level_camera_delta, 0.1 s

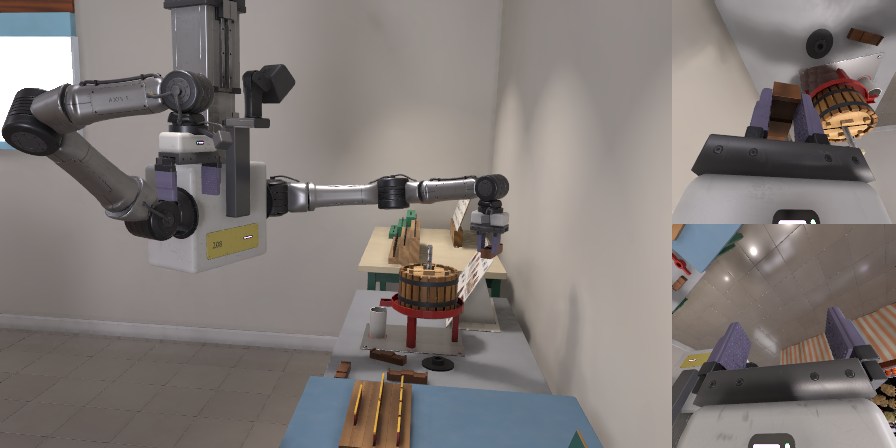R -260 134 1066, 0 100 0, -53 0 -85, 94. L 439 356 1657, 0 100 0, -85 0 52, 29. Base. Camera 749, 0 18 98, 100 -2 0

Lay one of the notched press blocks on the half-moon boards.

R500500500500500500500 L500500500500500500491 B508480568
